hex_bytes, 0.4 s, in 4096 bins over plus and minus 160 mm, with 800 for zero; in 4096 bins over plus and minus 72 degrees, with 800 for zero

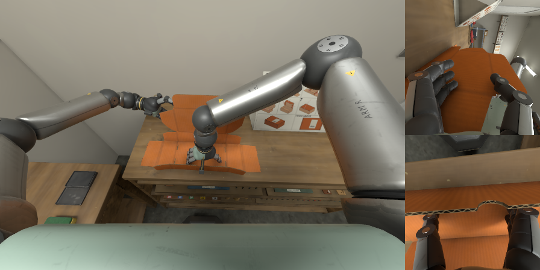R 6 577 291, -2 99 13, -100 -2 5, 126, tips 0 -76 145, 23 75 146, 0 74 146, -23 74 146. L -111 421 449, 97 14 -18, 14 -99 -3, 69, tips 0 44 145, 23 -43 146, 0 -43 146, -23 -36 146. Base. Head 0 53. Camera 596, 0 80 60, 100 0 0

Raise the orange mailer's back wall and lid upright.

7FE7FA80180080080011580080080080080080080080080080080080073552ABB1BA07CB80B71B8008008008008008008008008008007C27FA800800800800800
